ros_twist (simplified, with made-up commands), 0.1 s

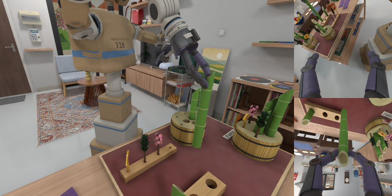R 558 -429 318, 60 -24 -77, 37 93 0, 21, tips 0 -18 146, 0 20 146. L 331 141 287, 11 -75 -65, -93 15 -33, 126, tips 0 75 146, 0 -74 147. Base. Camera 525 -825 421, -30 87 -39, 95 33 2

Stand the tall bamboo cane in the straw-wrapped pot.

right_twist: {linear: {x: -0.006, y: 0.164, z: 0.010}, angular: {x: -0.04, y: -0.02, z: -0.61}}
right_gripper: {position: 0.007}
right_thumb: {thumb_x: 0.000, thumb_y: 0.000, thumb_z: 0.000}
right_index: {index_x: 0.000, index_y: 0.000, index_z: 0.000}
left_twist: {linear: {x: 0.000, y: 0.000, z: 0.000}, angular: {x: 0.00, y: 0.00, z: 0.00}}
left_gripper: {position: 0.126}
left_thumb: {thumb_x: 0.000, thumb_y: 0.000, thumb_z: 0.000}
left_index: {index_x: 0.000, index_y: 0.000, index_z: 0.000}
cmd_vel: {linear: {x: 0.000, y: 0.000}, angular: {z: 0.00}}
